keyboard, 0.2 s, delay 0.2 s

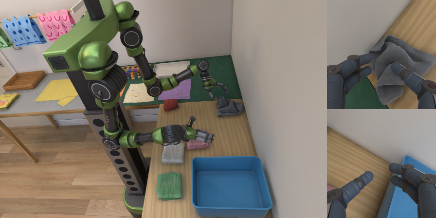R 85 853 712, 87 48 9, 32 -43 -85, 26, tips 0 -22 145, 12 21 146, -12 22 146. L 232 944 1116, 69 67 -28, -69 52 -50, 30, tips 0 24 145, 12 -23 147, -12 -23 147. Base. Camera 1062, -11 66 74, 99 17 0

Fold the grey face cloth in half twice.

R> d3 f5 w27 i3 j1 L> d6 f1 w1 i4 e6 l2
